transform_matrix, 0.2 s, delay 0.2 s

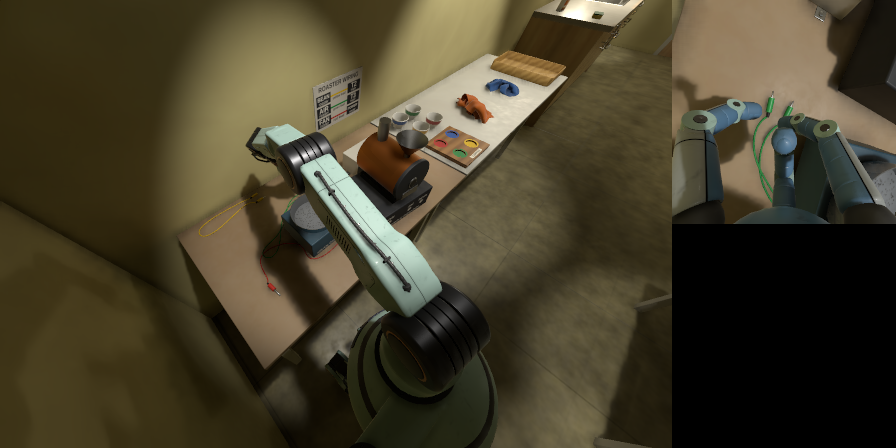R 635 -227 97, -8 -49 -87, -99 15 1, 22, tips 0 -36 141, 0 0 141, 18 -10 95. Base. Camera 25 160 772, 42 -40 -82, -68 -73 0
matrix: -0.124 -0.989 -0.081 0.635 -0.857 0.147 -0.494 -0.227 0.500 0.008 -0.866 0.097; gripper: 0.022; thumb: 0.000 -0.036 0.141; index: 0.000 0.000 0.141; middle: 0.018 -0.010 0.095
base: 0.000 0.000 0.000

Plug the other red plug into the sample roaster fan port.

matrix: -0.109 -0.991 -0.075 0.639 -0.852 0.132 -0.507 -0.225 0.512 0.009 -0.859 0.045; middle: 0.018 -0.010 0.096
